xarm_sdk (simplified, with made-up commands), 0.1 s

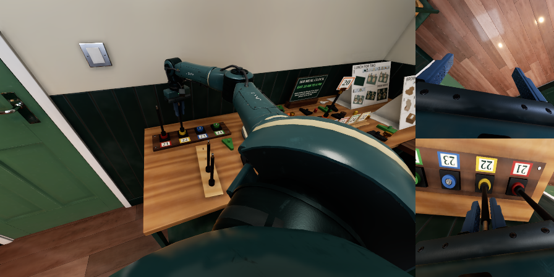R 565 -478 153, 1 1 -100, 26 97 1, 19. L 291 439 220, 0 0 -100, -12 99 0, 110. Base. Head -53 40. Camera 80 -68 504, 46 -61 -64, -80 -60 0
right.set_servo_cartesian([564.5, -478.3, 152.6, 179.3, 0.4, 165.0])
right.set_gripper_position(149)
left.set_servo_cartesian([291.3, 438.5, 220.5, 179.8, 0.2, -173.2])
left.set_gripper_position(850)
base.move(0.0, 0.0, 0.0)
head.move(-53.0, 40.1)

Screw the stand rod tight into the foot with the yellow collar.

right.set_servo_cartesian([564.5, -478.3, 152.6, 179.3, 0.4, 165.1])
right.set_gripper_position(2)
left.set_servo_cartesian([291.3, 438.5, 220.5, 179.8, 0.3, -173.2])
